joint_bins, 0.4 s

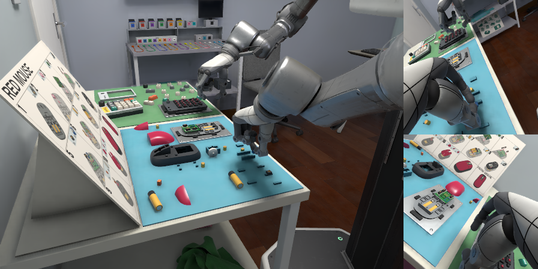R joints 11 53 -55 125 7 -46 47, 476 -173 58, 11 12 -99, 85 50 16, 21, tips 15 25 122, 17 77 124, 7 47 81, -11 43 72. L joints 42 62 -100 126 4 -26 55, 376 121 30, -7 -10 -99, -47 88 -5, 0, tips 18 -43 123, 20 -60 124, 7 -47 76, -11 -44 67. Torso joints 846. Base. Camera 494 720 363, 1 -90 -44, -100 -1 0

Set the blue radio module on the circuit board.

127 128 128 128 127 128 128 50 128 128 128 128 128 128 128 128 128 128 128 128 164 97 125 111 159 119 137 0 128 128 128 128 128 128 128 128 128 128 128 128 129 128 128 128
